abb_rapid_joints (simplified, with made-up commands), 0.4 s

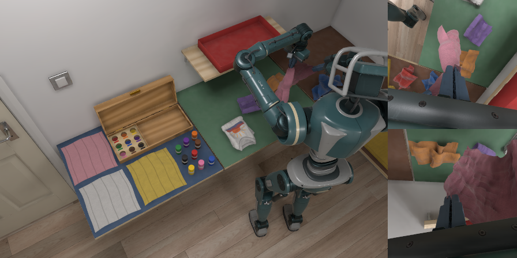R joints 36 35 -25 126 57 -90 5, 458 -117 329, 46 49 -74, -74 67 -2, 2. L joints 110 26 -87 100 109 -95 16, 417 55 427, 3 -4 -100, 86 50 0, 2. Torso joints 463. Base. Camera -598 735 1570, 53 -10 -84, -17 -99 2
T_ROB_R: MoveAbsJ [36.1,34.5,-24.8,126.1,56.9,-90.1,5.1], v10, fine, tool0;
T_ROB_R: g_MoveTo 1.5;
T_ROB_L: MoveAbsJ [109.9,25.8,-87.3,99.7,108.7,-95.2,15.7], v10, fine, tool0;
T_ROB_L: g_MoveTo 1.7;
Set_torso [463.0];
Set_base [0.0,0.0,0.0];

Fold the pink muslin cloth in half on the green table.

T_ROB_R: MoveAbsJ [44.1,35.7,-26.5,120.4,68.4,-99.3,-3.0], v80, fine, tool0;
T_ROB_R: g_MoveTo 0.0;
T_ROB_L: MoveAbsJ [108.8,26.3,-86.9,102.9,108.4,-94.1,14.7], v50, fine, tool0;
T_ROB_L: g_MoveTo 0.0;
Set_base [-0.1,0.1,0.0];
